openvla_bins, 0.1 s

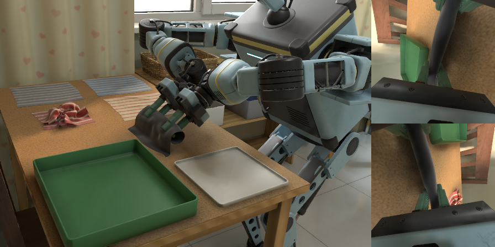R -109 -22 1168, -70 70 -15, -49 -63 -61, 20. L -48 20 1078, -70 69 -16, 48 63 61, 20. Base. Camera 506, 5 -92 -40

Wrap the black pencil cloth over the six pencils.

128 127 128 122 125 134 43 129 128 129 123 125 135 42 128 128 128
